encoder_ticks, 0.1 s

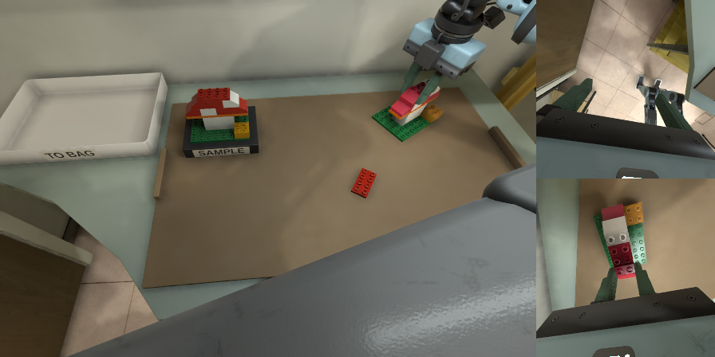R joints 129 72 -100 97 -87 88 -80, 495 -459 100, 1 0 -100, -97 -25 -1, 30. L joints 28 99 8 137 101 -88 47, 332 374 137, 0 0 -100, 0 -100 0, 110. Torso joints 367. Base. Head -20 58. Camera 193 -24 453, 50 -18 -85, -34 -94 0
3520,2867,911,3148,1055,3053,1136,30,2364,3175,2141,3604,3193,1052,2588,110,367,0,0,2048,1820,2709

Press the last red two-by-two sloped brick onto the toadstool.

3514,2869,910,3152,1051,3045,1137,0,2362,3177,2142,3604,3194,1054,2588,110,367,0,0,2048,1821,2709
